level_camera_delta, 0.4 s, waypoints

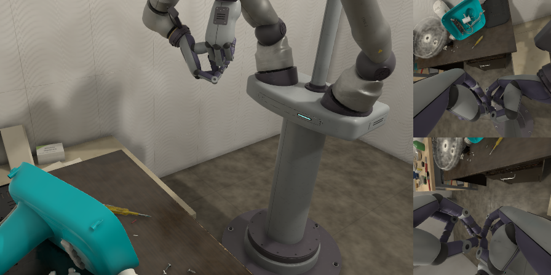R 83 340 1000, 99 4 -12, -10 85 -51, 0, tips 18 42 113, 24 57 114, 5 32 79, -11 28 71. L 60 311 982, 25 82 52, 27 -57 77, 4, tips 17 -40 137, 23 -61 138, 5 -60 138, -11 -31 88. Camera 1340, 3 49 87, 100 -5 0

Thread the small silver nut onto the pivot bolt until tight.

R500500500t501503497i500499500m500500501r500500501 L501500500517551532496t500494499i500503500m500505499r500500497
